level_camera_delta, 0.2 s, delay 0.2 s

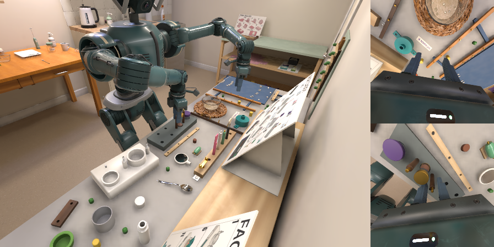R -18 521 756, -1 100 0, 42 0 -91, 25. L 307 442 970, 0 100 -1, 8 1 100, 54. Base. Camera 605, 2 59 81, 100 -4 0

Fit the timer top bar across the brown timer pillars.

R500482500500500500500 L500500500 B500500500
